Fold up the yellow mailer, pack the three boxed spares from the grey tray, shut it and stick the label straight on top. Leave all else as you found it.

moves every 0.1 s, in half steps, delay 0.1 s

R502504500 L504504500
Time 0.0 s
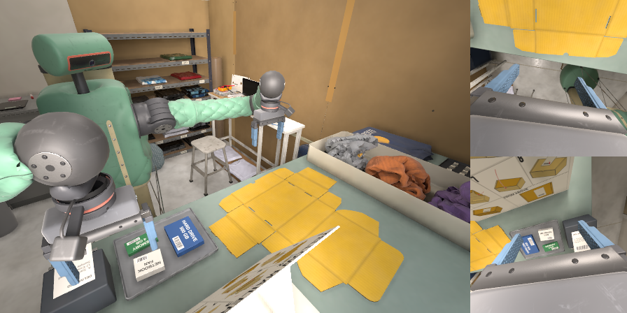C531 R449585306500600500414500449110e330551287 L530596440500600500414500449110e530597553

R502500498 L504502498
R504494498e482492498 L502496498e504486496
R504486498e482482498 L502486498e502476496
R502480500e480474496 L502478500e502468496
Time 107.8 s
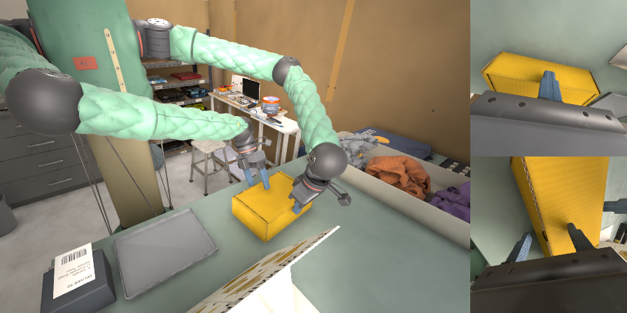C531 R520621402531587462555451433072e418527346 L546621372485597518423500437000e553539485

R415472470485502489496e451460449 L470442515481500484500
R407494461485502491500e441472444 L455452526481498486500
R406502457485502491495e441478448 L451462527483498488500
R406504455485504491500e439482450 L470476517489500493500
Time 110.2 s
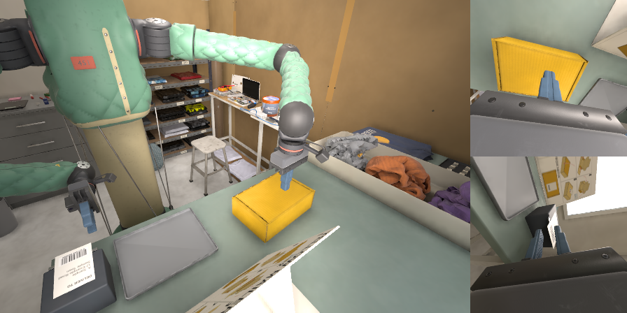C531 R400617349554523419512403481024e303545310 L536603378500600500423500436000e556531501

R478516476494500497500e422508521
R493508489
hold
hold
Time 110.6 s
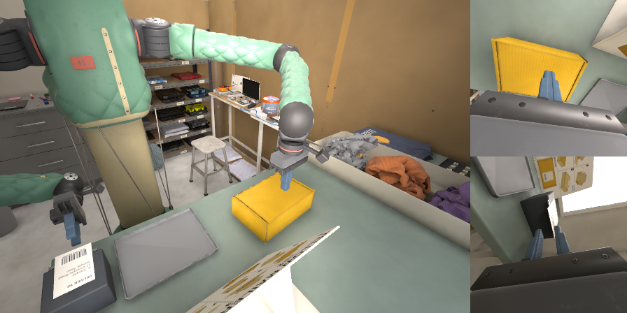C531 R393620344554517418510401486024e288549314 L536604377500600500423500436000e556531501

hold
hold
hold
hold
R502502498
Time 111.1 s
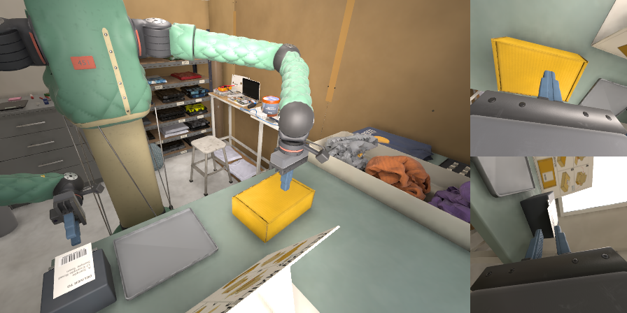C531 R393620344555517418510401486024e288548314 L536603377500600500423500436000e556531501

hold
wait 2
R518500482e465498509
R530500463e452506515
R528502459e448508517
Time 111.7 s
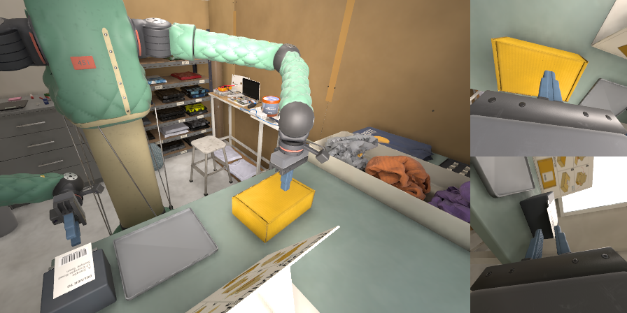C531 R395620342555517418510402486024e287549314 L536603377500600500423500436000e556531501

R521502466e452508517
R516502477e465502513
R509502487500500498500
R507502495
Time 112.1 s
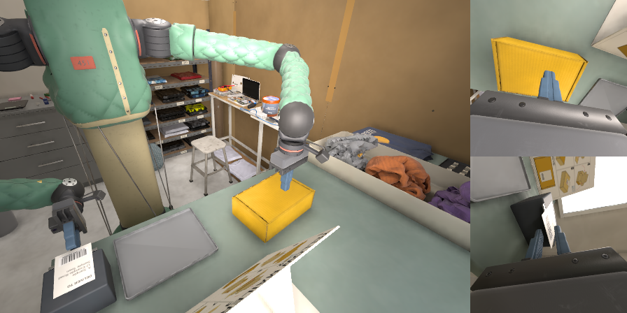C531 R399619335554517418510402486024e282551316 L536603377500600500423500436000e556531501

hold
R504504500500500502476
R502504500
R502502500500500500500
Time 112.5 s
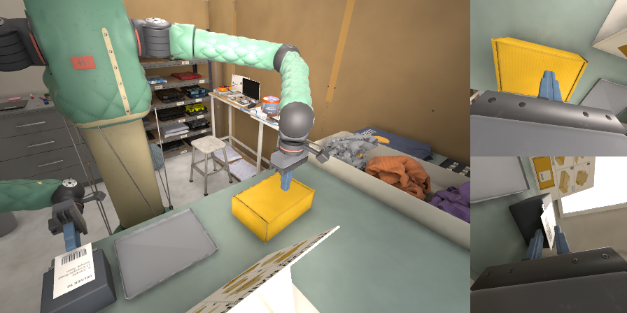C531 R400619334554517418509401486016e282552316 L536603377500600500423500436000e556531501

hold
hold
hold
R502500500
